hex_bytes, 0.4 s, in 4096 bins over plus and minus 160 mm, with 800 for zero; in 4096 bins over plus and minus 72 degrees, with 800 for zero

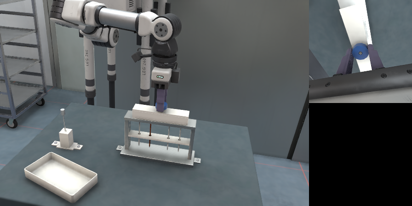R 40 378 746, 1 100 -1, 20 1 98, 33. Base. Camera 562, 2 45 89, 100 -5 0

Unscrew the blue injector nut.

8007FF8007F980133ABF1800800800
